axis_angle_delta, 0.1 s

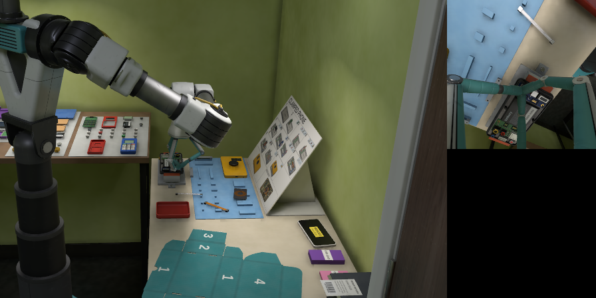R 462 -180 829, 0 1 -100, -65 76 1, 0, tips 0 -3 164, 5 2 165, -4 3 165. Base. Camera -912 -1261 1677, 77 50 -39, 56 -82 4

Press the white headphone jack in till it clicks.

position: 0.0 0.0 0.4; rotation: -0.67 -0.73 -0.14 0.2; gripper: 3.6; thumb: 0.0 2.4 -1.7; index: -2.9 -1.6 -2.3; middle: 2.8 -1.7 -2.2
base: 0.0 0.0 0.0
